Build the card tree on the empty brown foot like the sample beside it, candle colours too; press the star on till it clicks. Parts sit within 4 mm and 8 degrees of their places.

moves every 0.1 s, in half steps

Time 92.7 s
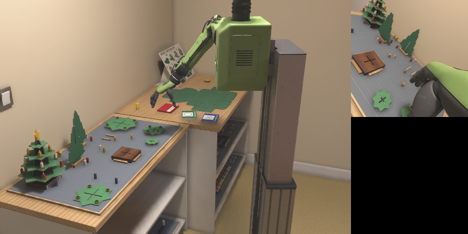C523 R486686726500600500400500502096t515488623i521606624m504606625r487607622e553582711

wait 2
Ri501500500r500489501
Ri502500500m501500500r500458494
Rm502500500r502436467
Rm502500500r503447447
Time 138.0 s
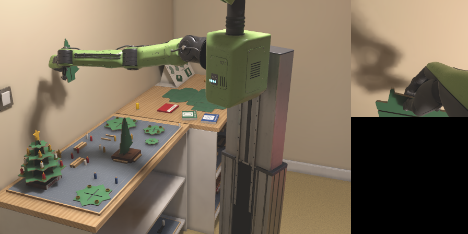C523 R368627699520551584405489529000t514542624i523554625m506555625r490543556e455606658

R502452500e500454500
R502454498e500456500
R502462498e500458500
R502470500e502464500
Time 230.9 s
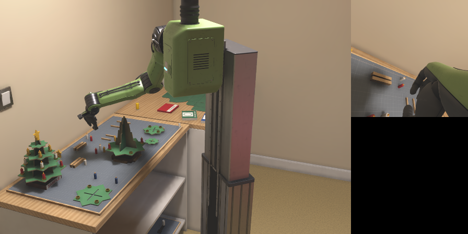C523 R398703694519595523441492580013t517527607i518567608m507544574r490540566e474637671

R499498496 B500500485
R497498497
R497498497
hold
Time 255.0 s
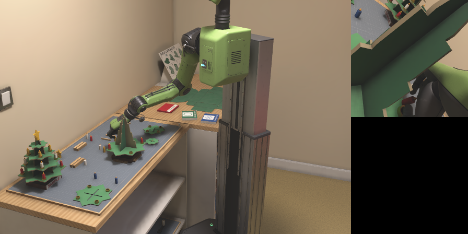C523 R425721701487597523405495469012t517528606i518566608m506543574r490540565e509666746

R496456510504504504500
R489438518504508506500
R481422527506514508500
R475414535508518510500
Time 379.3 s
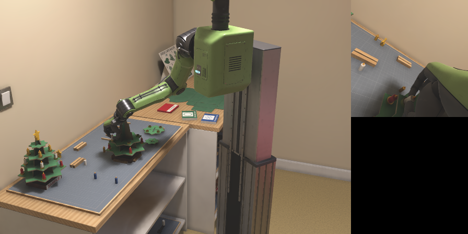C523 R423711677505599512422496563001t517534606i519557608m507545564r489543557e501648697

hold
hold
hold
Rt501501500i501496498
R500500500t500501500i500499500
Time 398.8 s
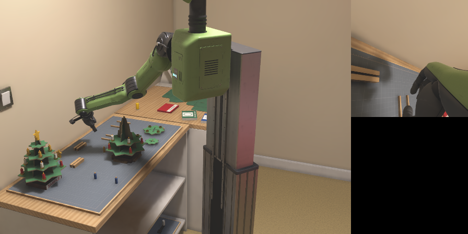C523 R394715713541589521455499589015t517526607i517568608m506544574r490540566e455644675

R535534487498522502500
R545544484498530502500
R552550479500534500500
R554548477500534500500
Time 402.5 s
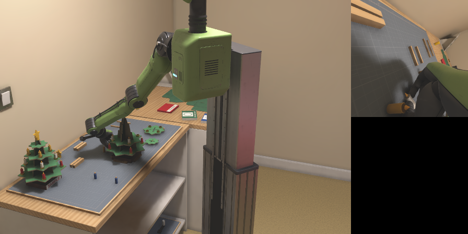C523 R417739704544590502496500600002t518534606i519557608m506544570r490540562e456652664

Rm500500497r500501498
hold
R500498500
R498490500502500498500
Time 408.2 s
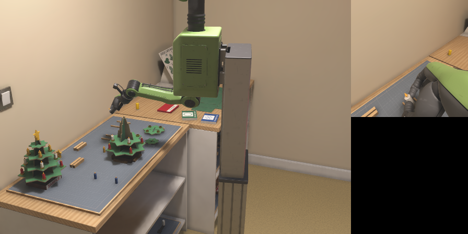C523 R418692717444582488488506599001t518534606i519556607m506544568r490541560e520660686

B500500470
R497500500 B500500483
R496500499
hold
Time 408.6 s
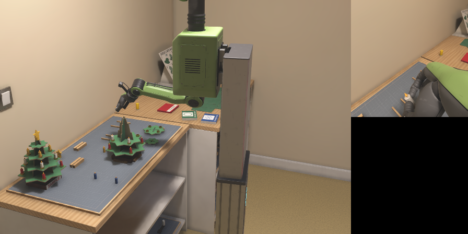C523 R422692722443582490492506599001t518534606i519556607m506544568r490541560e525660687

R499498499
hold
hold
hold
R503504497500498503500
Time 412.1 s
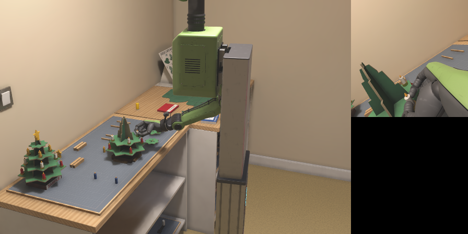C523 R451711687422544455447494585001t518534606i519556607m506544568r490541560e562657672

Rt500501500i500499500
Rt500498500i500502500
Rt500497501i500503500
Rt500496500i500504500
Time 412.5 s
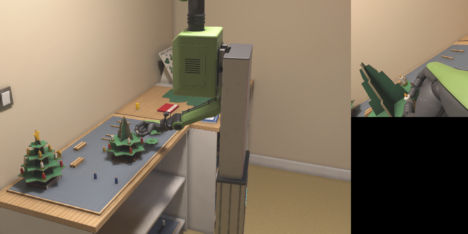C523 R451711688422544455447494585004t518532607i519558607m506544568r490541560e562657672

Rt500494500i499507500m500500502r500500501
Rt500497499i499506500m500500504r500499503
Ri499505500m500500505r500499504
Rt499501500m500500504r500499504
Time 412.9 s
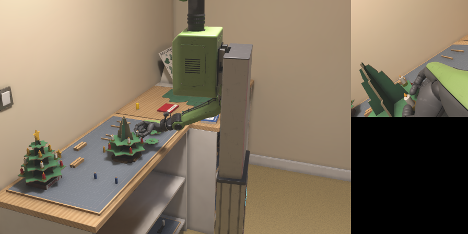C523 R451711688422544455447494585012t518527607i518565608m506544571r490540563e562657672

hold
R500494500500500500500
R500484500500498500500m500500501r500500501
R511484508499496496500t500499500i499501500
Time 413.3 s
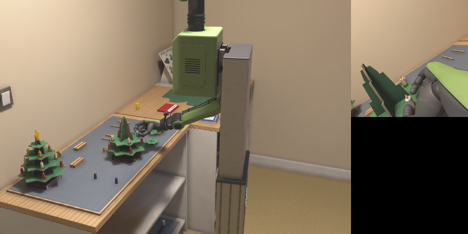C523 R451709688423544454447494584012t517528607i518566608m506544574r490540565e563657673

R534496522500496489500
R555514538501494484500
R571528548503494480500
R580534556504494479500
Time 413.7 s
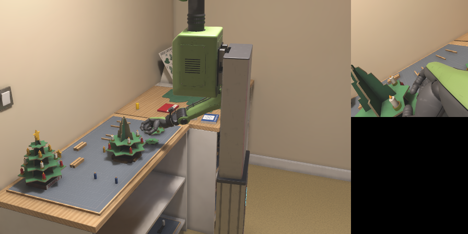C523 R461711694429552452443499582013t517527607i517567608m506544574r490540566e568649683

R582532559504494476500
R581530560505496475500
R581528560505498475500
R581526563505500475500
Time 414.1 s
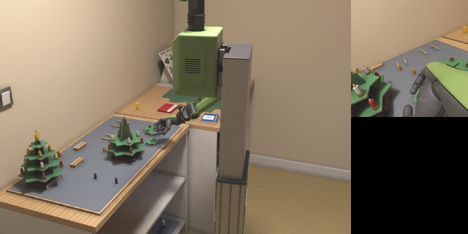C523 R479718707441565451441507580013t517527607i517567608m506544574r490540566e572638693

R580526565505502475500
R580526565507504473500
R580526565507508473500
R580524565508510472500
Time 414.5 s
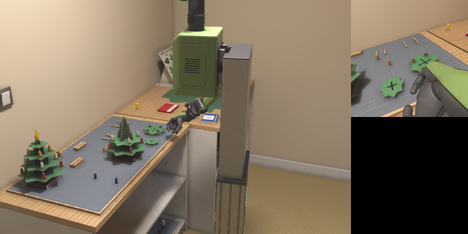C523 R496724720453576455445514582013t517527607i517567608m506544574r490540566e573629701

R578524563508512472500
R581522563511514472500
R581520563511514472500
R582516562513514473500
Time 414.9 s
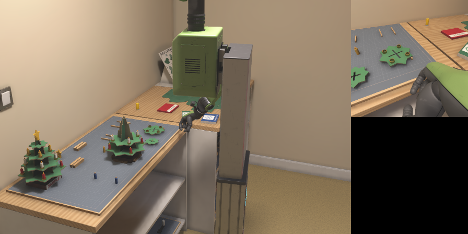C523 R513729734466587465456518588013t517527607i517567608m506544574r490540566e573624704

R582512562511514474500
R584506563514514474500
R584500563514514474500
R584496563514514474500
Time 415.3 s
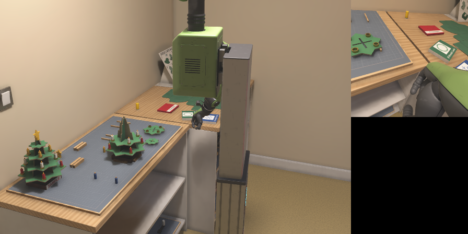C523 R531731747480595476468517593013t517527607i517567608m506544574r490540566e573620706

R581490563515514476500
R580486562515514476500
R577482559515514479500
R568480553514512480500
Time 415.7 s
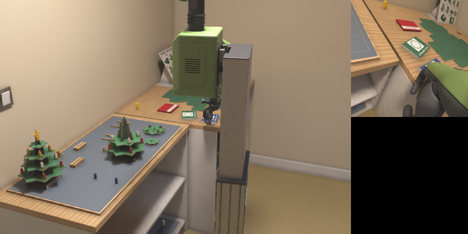C523 R548728761494599487480511597013t517527607i517567608m506544574r490540566e573616709

R555482543513510484500
R540486531508506489500
R526490520506504491500
R513494510
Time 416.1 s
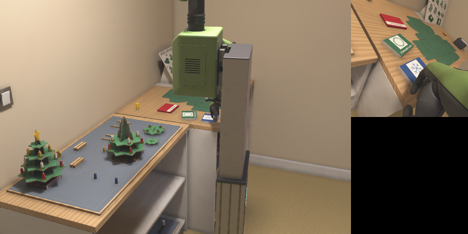C523 R557725768502600494486506599013t517527607i517567608m506544574r490540566e572614710

R506496503
hold
hold
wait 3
R497500500
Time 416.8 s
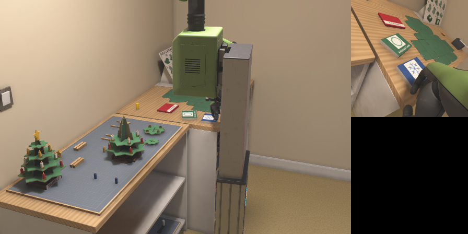C523 R558725769503600494487506599013t517527607i517567608m506544574r490540566e572614710

hold
R499500499
hold
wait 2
B500500508
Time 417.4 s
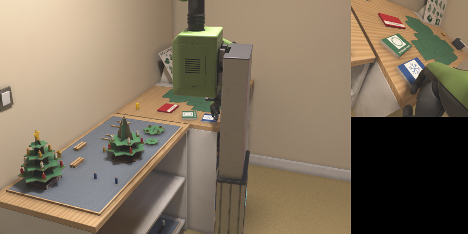C523 R558725768503600494487506599013t517527607i517567608m506544574r490540566e572614710

R500500500 B500500522
R497500500 B500500540
R494500500 B500500554
R494500500501500499500 B500500565
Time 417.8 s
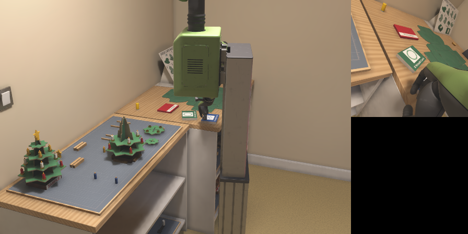C523 R537725771503600495475506597013t517527607i517567608m506544574r490540566e562614713

B500500572
R499498498 B500500575
B500500573
B500500568
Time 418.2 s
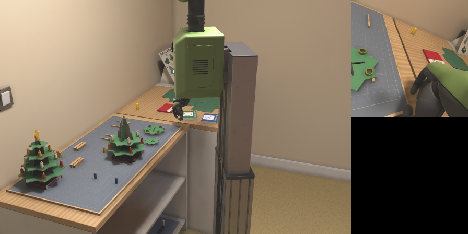C523 R501725768505600496455506589013t517527607i517567608m506544574r490540566e537614717

B500500559
R502500499 B500500547
B500500532
R504500500 B500500515
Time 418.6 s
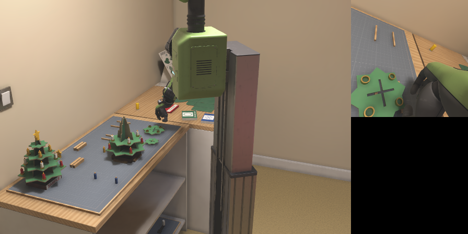C523 R480725762505600497444506583013t517527607i517567608m506544574r490540566e520614717

R505500502
hold
R500500500
hold
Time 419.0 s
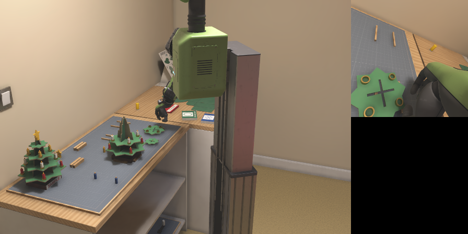C523 R481725763505600497445506583013t517527607i517567608m506544574r490540566e520614716

hold
R496508501501500502500
R493516505503498503500
R491520503504498505500
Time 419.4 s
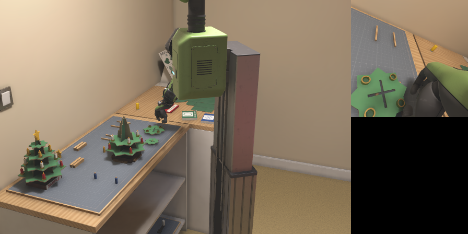C523 R480727763504600498444504583013t517527607i517567608m506544574r490540566e521617715

R492518501
R496512499
hold
hold
hold
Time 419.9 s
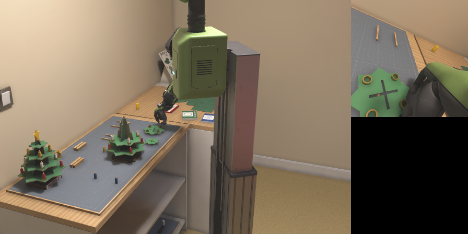C523 R479729763502600499444502583013t517527607i517567608m506544574r490540566e521621713

R499506503501500502500
R499516504
R501526502503500503500
R500532500
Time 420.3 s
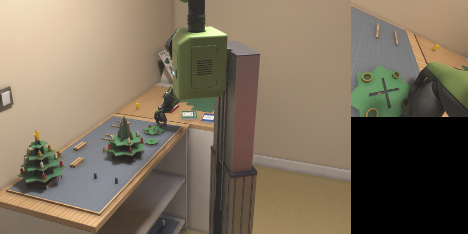C523 R479733764501600500444501583013t517527607i517567608m506544574r490540566e521626711

R499528496
R501520496501498502500
hold
hold
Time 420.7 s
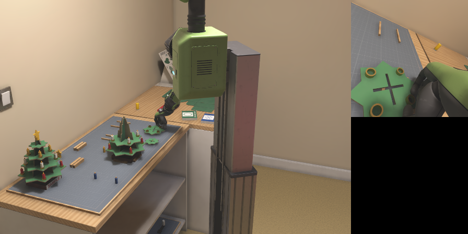C523 R479737763500600500443500582013t517527607i517567607m506544574r490540566e521631708

R499502498
Rt500505500i500495501
hold
hold
Ri500495500
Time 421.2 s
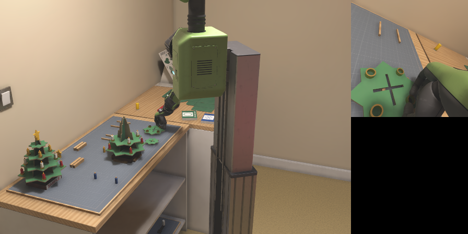C523 R479737763500600500443500582007t517531607i518562608m506544574r490540566e521631708

Rt500498500i500495500
Rt500497500
Rt501508496i501492496m500500499r500500499
Rt502519490i503485490m500500497r500500497
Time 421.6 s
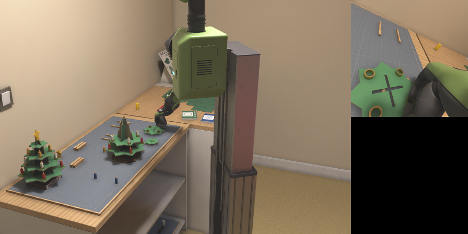C523 R479737763500600500443500582006t517531606i518559607m506544574r490540566e521631708

Rt504527484i505480485
Ri505479485m500500497r500500497
Rt503527483i504477484m500500497r500500497
Ri505476483m500500497
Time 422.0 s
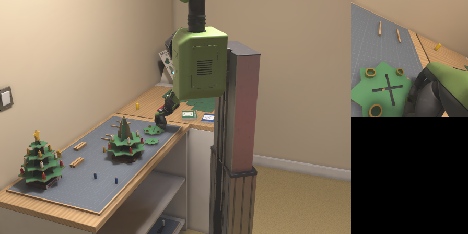C523 R479736763500600500443500582005t518532607i518559608m507544570r490540562e521631708

Rm500500497r500500497
hold
Rm500500497r500501497
R500498500
R501488502499502498500
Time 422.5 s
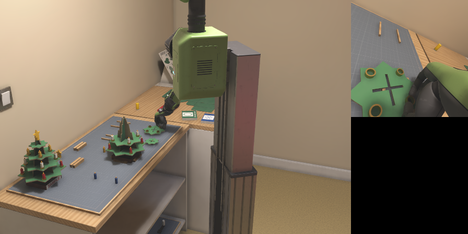C523 R479736763500600500443500582004t518532607i518560608m507544566r490541558e521631708

R501476502t503526481i505476481m500500497r500501498
R502462499497504497500
R503460497497506497500
R502468495t503526482i505475481m500501499r500502499
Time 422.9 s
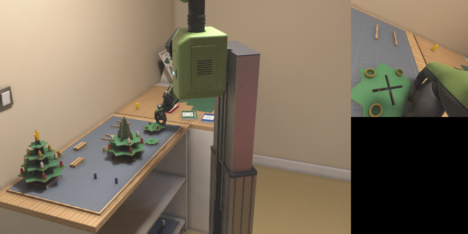C523 R479730764502600499445502584004t518533607i519560609m507544563r490542556e521622713

R501482496499502498500
hold
hold
hold
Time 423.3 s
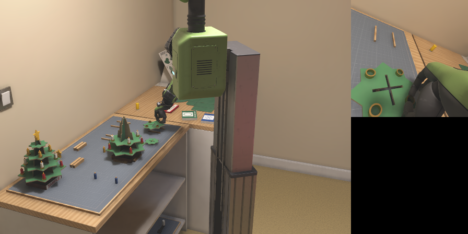C523 R479728763503600498446503584004t518533607i519560609m507545563r490544555e521619714

R494494494500502500500
R484488484502504499500
R471480466506506498500
R466476444507506495500
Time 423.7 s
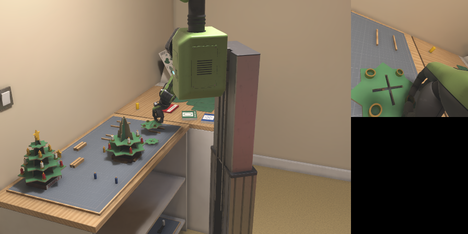C523 R475725759504600501449501586004t518533607i519560609m507545563r490544555e519615716

R466474421511508496500
R473474404513508495500
R480472395515508495500
R488470394517508494500
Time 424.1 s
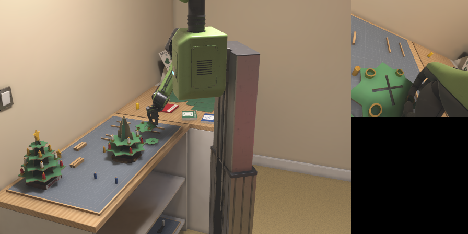C523 R470719739507599511453494588004t518533607i519560609m507545563r490544555e516610718

R495466400517508494500
R500462409514508493500
R504464427511508494500
R504468444509506495500
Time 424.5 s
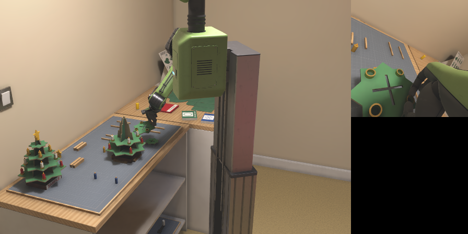C523 R470712723512597519458487590004t518533607i519560609m507545563r490544555e518614717

R502478463505504496500
R501486478503502497500
R503494490
hold
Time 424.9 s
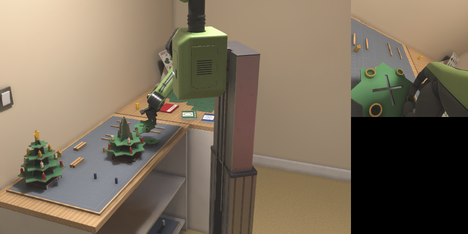C523 R470709719514597521459486590004t518533607i519560609m507545563r490544555e520616716

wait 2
R499496498
R499482498e500482500
R500464500e500466500
R500454500e502454499
